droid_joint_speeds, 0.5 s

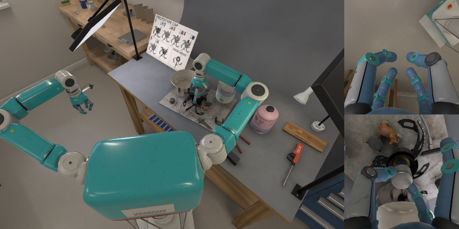R joints 88 72 -63 101 103 -99 -13, 469 -303 975, 0 1 -100, 45 89 1, 28, tips 0 -20 123, 76 0 122, 0 22 123, -76 0 122. L joints 110 85 -89 111 -67 89 -43, 418 331 995, 0 0 -100, 0 -100 0, 25, tips 0 19 123, 19 0 123, 0 -19 123, -19 0 123. Torso joints 341. Base. Camera -258 -107 1737, 61 -3 -79, -11 -99 -5

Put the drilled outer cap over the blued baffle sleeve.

[-0.10, 0.00, -0.02, 0.05, -0.07, 0.09, 0.01, 0.89, 0.000, 0.000, 0.000, 0.000, 0.000, 0.000, 0.000, 0.000, 0.000, 0.000, 0.000, 0.000, 0.00, 0.00, 0.00, 0.00, 0.00, 0.00, 0.00, 0.80, 0.000, 0.000, 0.000, 0.000, 0.000, 0.000, 0.000, 0.000, 0.000, 0.000, 0.000, 0.000, 0.000, 0.000, 0.000, 0.000]
